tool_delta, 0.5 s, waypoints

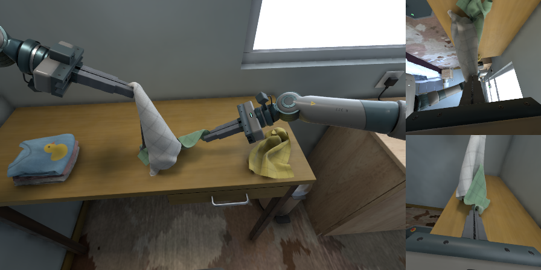R 18 491 420, -90 44 -7, -7 0 100, 2. L -176 290 395, 88 47 7, -8 0 100, 2. Base. Head -5 49. Camera 1420, 0 75 66, 100 0 0

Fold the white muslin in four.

R498524465500500500498 L506517482500501500498 B500500500 E500500
